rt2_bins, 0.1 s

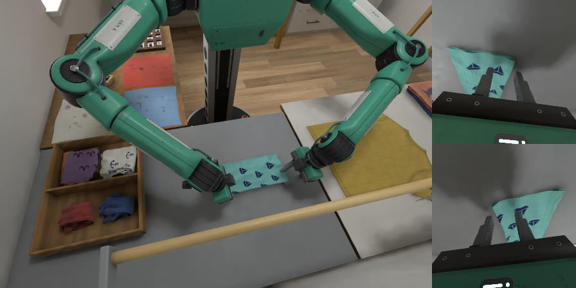R 613 -163 35, -3 42 -91, -100 0 4, 40. L 613 55 35, -4 -43 -90, 100 0 -4, 39. Base. Camera 826 -283 719, -50 15 -85, 24 97 3

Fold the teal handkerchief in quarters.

0 128 128 124 128 128 128 163 128 128 124 128 128 128 165 128 128 128
